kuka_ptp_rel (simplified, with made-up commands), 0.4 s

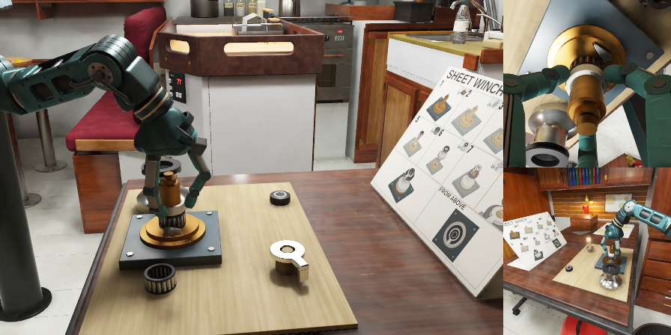R joints 16 4 104 20 -73 149, 454 -72 87, 0 -1 -100, -97 -26 0, 43, tips 0 -30 152, 25 15 152, -26 15 153. Torso joints 757. Base. Camera 630 -761 417, -5 93 -36, 100 6 -1

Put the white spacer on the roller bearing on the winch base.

PTP_REL {A1 1.77, A2 3.33, A3 8.39, A4 2.56, A5 -12.84, A6 -0.83}
GRIP(61.9)
SET_thumb({thumb_x 0.0, thumb_y -9.4, thumb_z 0.1})
SET_index({index_x 9.1, index_y 6.2, index_z 0.5})
SET_middle({middle_x -9.2, middle_y 6.3, middle_z 0.5})
